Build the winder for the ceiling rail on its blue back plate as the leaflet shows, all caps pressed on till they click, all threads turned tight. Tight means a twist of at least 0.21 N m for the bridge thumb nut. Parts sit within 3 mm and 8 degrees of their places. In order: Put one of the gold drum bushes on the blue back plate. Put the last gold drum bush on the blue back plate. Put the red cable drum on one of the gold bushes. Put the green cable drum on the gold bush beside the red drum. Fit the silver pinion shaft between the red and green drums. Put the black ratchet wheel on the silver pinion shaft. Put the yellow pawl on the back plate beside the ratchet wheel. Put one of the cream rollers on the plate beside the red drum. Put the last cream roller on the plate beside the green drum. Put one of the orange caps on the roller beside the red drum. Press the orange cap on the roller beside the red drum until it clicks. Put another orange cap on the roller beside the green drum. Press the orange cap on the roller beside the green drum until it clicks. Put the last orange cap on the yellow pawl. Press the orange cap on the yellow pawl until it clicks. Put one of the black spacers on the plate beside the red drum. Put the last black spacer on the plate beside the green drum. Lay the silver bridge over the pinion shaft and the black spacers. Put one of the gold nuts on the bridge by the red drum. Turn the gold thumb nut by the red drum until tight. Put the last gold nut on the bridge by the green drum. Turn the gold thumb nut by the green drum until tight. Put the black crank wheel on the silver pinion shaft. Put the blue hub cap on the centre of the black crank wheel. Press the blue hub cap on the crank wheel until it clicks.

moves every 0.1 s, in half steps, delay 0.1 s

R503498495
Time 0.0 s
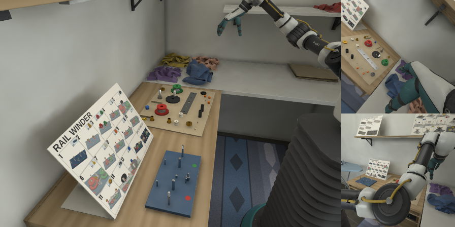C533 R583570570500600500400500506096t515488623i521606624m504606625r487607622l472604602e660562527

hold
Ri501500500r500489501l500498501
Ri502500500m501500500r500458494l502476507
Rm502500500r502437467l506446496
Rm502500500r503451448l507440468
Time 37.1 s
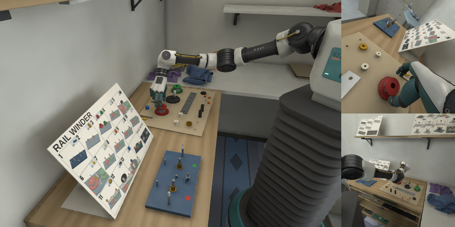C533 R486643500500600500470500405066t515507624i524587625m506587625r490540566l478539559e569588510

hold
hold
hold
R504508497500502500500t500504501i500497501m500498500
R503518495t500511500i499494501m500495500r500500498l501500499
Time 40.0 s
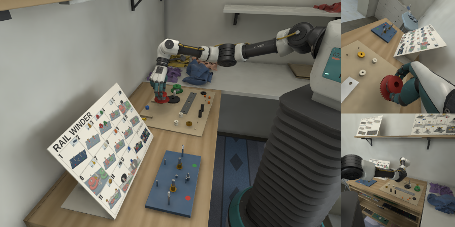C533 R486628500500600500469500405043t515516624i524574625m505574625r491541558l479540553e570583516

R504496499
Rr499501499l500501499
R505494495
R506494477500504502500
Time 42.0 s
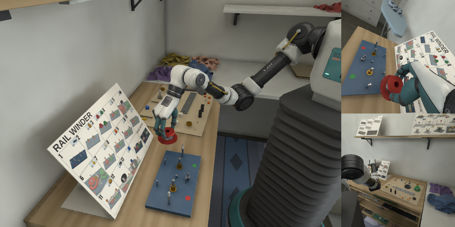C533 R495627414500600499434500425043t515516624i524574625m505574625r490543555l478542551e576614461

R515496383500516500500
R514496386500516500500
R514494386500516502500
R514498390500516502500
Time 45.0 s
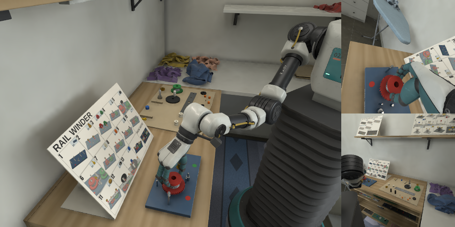C533 R499641371500600500420500440043t515515624i525574625m507574625r490543555l478542551e587606423

hold
R504496499
R504486499t503533491i497484496
R502478500
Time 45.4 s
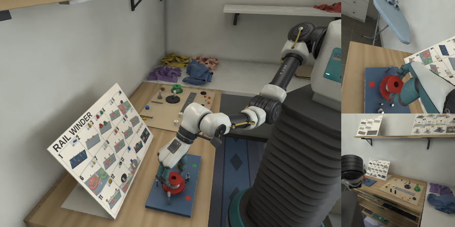C533 R500641371500600501420501440043t515515624i524574625m507574625r490543555l478542551e587606423

R502470500
R504470499
R504472499
R502474500
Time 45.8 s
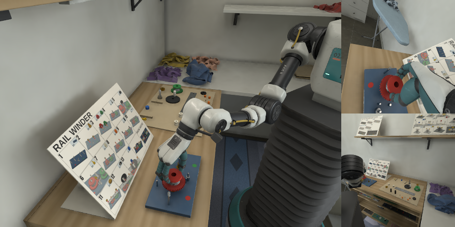C533 R500636371500600500420500440044t515515624i524574625m507574625r490543555l478542551e587605422

R502476500
hold
R502490498
hold
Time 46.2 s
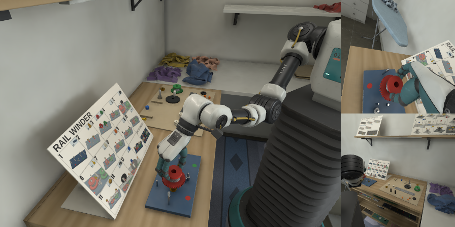C533 R500633371500600500420500440044t515515624i524574625m507574625r490543555l478542551e586604422

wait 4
R502496502
hold
hold
hold
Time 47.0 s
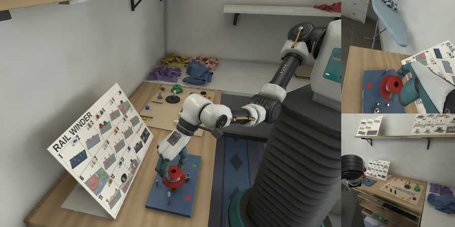C533 R499633371500600500420500440044t515515624i524574625m507574625r490543555l478542551e586604422

R502510498
R502526498502500502500
R502534500
R504528499
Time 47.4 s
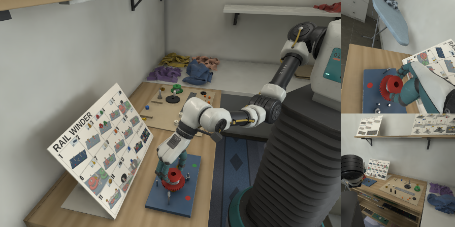C533 R499637371500600501420501440044t515515624i524574625m507574625r490543555l478542551e586605422

R504518499
hold
R504498499
R502496500
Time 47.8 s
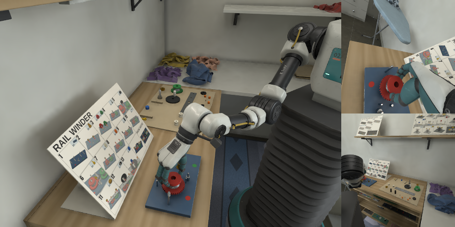C533 R499641371500600501420500440044t515515624i524574625m507574625r490543555l478542551e587606423

hold
R500496500
hold
R502498502
hold
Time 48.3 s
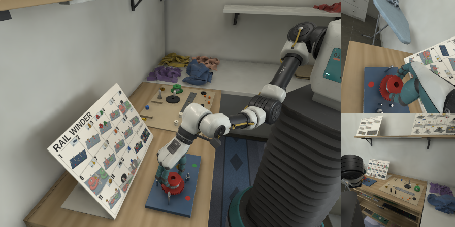C533 R499641371500600501420500440044t515515624i524574625m507574625r490543555l478542551e587606423

R506498501
R506496499
R504498497
R502498498
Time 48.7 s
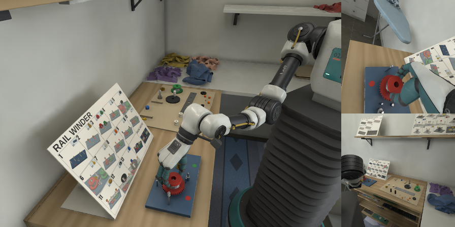C533 R499642371500600501420501440044t515515624i524574625m507574625r490543555l478542551e587606423

R502500498t504533492m499484494
R502500500
hold
hold
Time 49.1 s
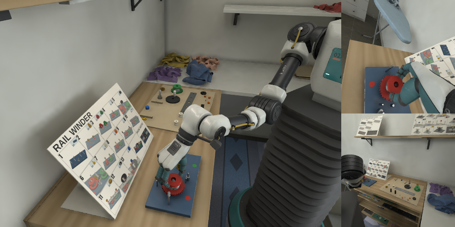C533 R499642371500600501420501440043t517515625i523574625m506573624r490543555l478542551e587606423

hold
R502510500
R502522500t501533491
R504518499
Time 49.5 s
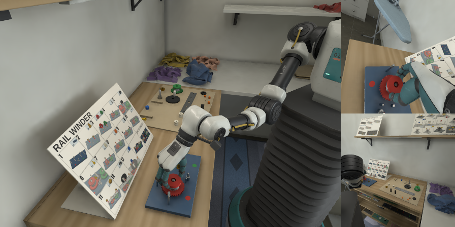C533 R499644371500600501420501440043t517515625i523574625m506573624r490543555l478542551e587606423

R502502500
hold
hold
Rt500517498i499492499m500492498
Rt500499500i500499500m500499500
